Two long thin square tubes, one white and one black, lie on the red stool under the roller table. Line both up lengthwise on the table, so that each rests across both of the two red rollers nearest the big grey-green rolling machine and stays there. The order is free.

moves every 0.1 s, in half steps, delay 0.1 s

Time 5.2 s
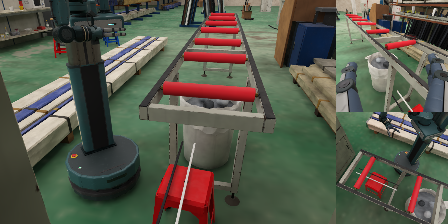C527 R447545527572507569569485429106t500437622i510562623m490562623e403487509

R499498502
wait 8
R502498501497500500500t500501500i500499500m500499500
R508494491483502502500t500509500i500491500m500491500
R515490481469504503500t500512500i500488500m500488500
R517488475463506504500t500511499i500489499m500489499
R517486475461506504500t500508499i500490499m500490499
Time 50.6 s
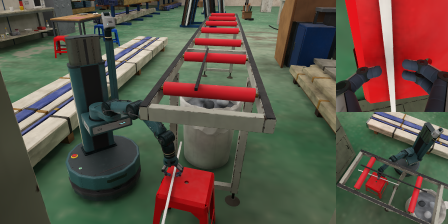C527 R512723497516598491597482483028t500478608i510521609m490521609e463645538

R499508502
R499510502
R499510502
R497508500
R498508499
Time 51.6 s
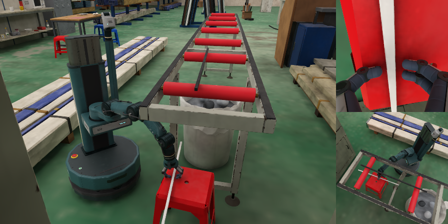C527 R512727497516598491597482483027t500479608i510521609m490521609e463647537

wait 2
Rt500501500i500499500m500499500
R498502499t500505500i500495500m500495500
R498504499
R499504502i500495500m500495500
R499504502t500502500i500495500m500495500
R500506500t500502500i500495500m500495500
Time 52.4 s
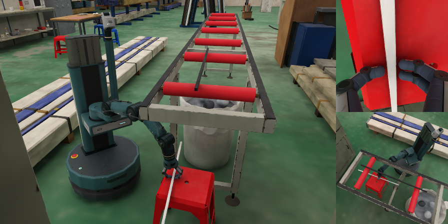C527 R512727497516598490597483483018t500483608i510515609m490515609e463648537

Rt500503501i500495500m500495500
Rt500503501i500495500m500495500
R500504500498500499500t500503501i500495500m500495500
Rt500499501i500495500m500499500
Rt500502499i500498498m500497498
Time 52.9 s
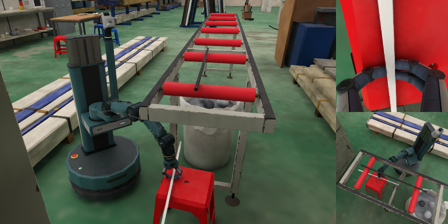C527 R512727497516598490597483483009t500486607i510509609m490510610e463648537

R499504502t500509495i500493495m500492495
Rt500516490i500488491m500487491
Rt500517490i500487492m500487492
R500500500t500517489i500486492m500486492
R498484499t500517489
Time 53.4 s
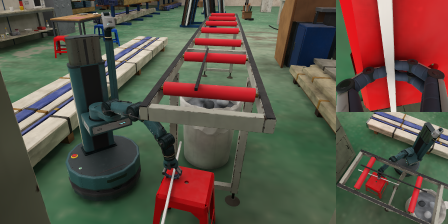C527 R512727497516598490597482483007t500487607i510509608m490509608e463648537

R496466492m500485491
R488456467498502493500t500517488
R475460441497504487500
R459470423497506482500
R446478423496506479500
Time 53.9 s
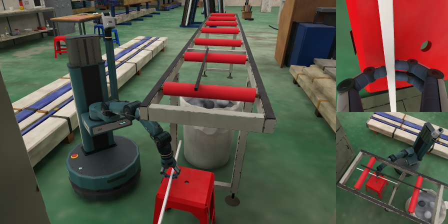C527 R509719488522597489596476482006t500487607i510509609m490509609e460645534

R432482450496504476500
R424482485495500475500
R416478509495500478500
R407472520495500481500
R406460527497500482500
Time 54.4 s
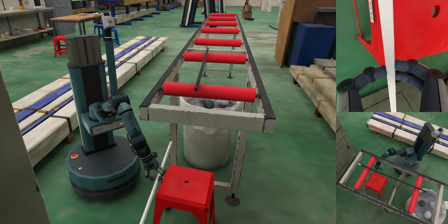C527 R490714481541590484588456481006t500487607i510509609m490509609e443631528

R419440530497500482500
R443420529497500482500
R471406523497498482500
R491398518498498483500
R499394514500498487500
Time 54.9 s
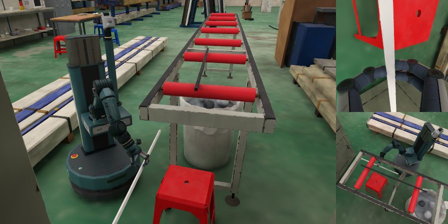C527 R475694486555581480579441483006t500487607i510509609m490509609e423613535

R501394514500500490500
R504394514499500492500
R503392513498500490500
R503392513498498490500
R503392513498498490500
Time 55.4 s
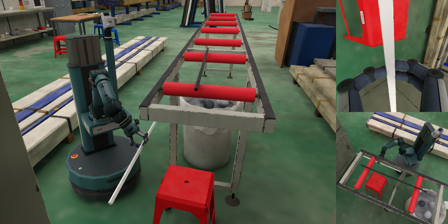C527 R476663490563575479573434484006t500487607i510509609m490509609e414604551

R503394513498500490500
R501394514499500489500
R503394513499500489500e499496520
R501394511499500492500
R503394513499500492500
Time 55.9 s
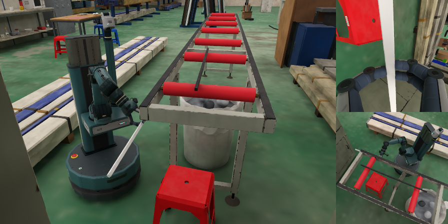C527 R477638493569569478568428485006t500487607i510509609m490508609e412603557

R501402511498500490500
R500416510498500490500
R499440507
R499470502
hold
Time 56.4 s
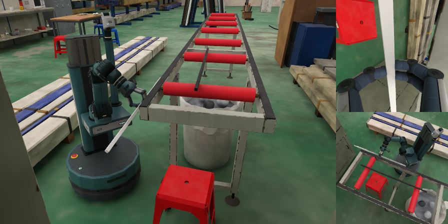C527 R478617496573565477563424486006t500487607i510509609m490508609e413603556

hold
hold
R499496502
R497488500e500490500
R497476500e499476502
R497464500e499462502
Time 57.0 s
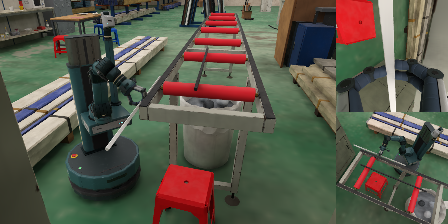C527 R478615496573565477563424486006t500487607i510509609m490508609e414602556

R499454502e500458500
R499446502t500517486m500486491e504458495
R497446500e504460495
R497452500e501458498
R497456500e500456500
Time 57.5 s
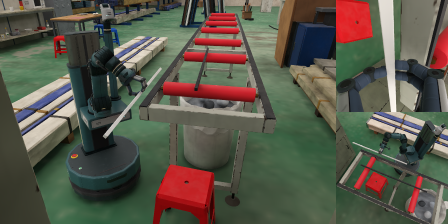C527 R478601496573565477563424486006t500487607i510509609m490509609e414589555

R497456500e499456502
R497454500e500456500
R499454502e500456500
R499456502e500456500
R497454500e500458500
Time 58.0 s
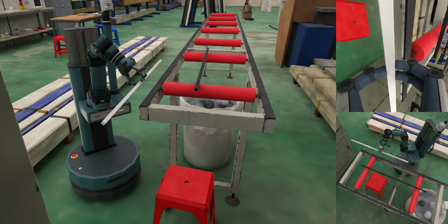C527 R478590496573565477563424486006t500487607i510509609m490509609e414580555

R497456500e500458500
R497456500e500458500
R497456500e500458500
R497456500e500458500
R497462500e497456503
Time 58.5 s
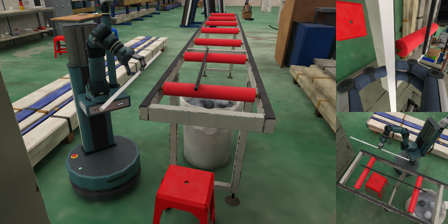C527 R478579496573565477563424486006t500487607i510509609m490509609e414568555

R497474500e497460507
R496486502e498478506
hold
hold
hold
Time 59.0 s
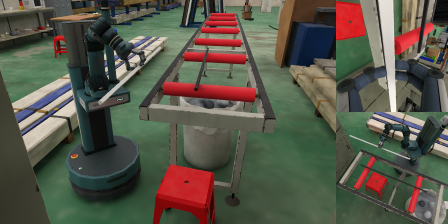C527 R478574496573565477563424486006t500487607i510509609m490509609e413561556

hold
R516498521
R536498545500498503500
R554498567
R564496577501500506500
R570498585501500506500
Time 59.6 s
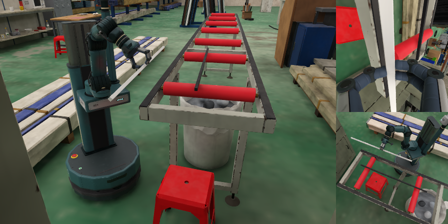C527 R485574503572566478564425486006t500487607i510509609m490509609e416560561

R573498585501500506500
R570498585501500506500
R570496585501500506500
R572496586502498504500
R572498586503498505500
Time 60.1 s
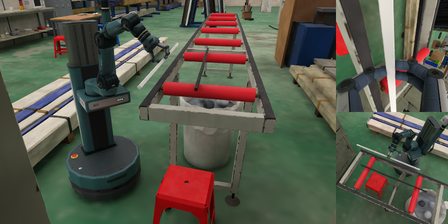C527 R504574526568570478568429486006t500487607i510509609m490509609e425560571

R571500583502500507500
R572502579501500508500
R572518566
R572534548
R555538524
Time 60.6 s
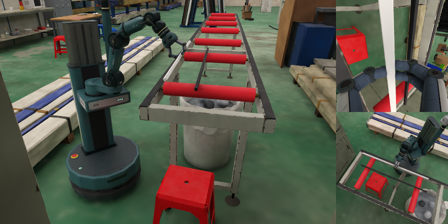C527 R524576547564574479573433485006t500487607i510509609m490509609e441562578

R538534507
R517524498
R503516500
R497508500
R496504499
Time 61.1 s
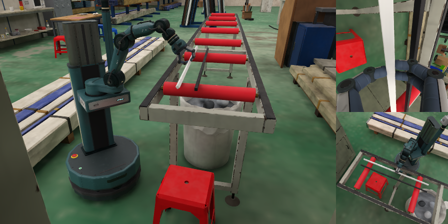C527 R534585550564574479573433485006t500487607i510509609m490509609e446563579

R496502499
hold
R497502500
hold
hold
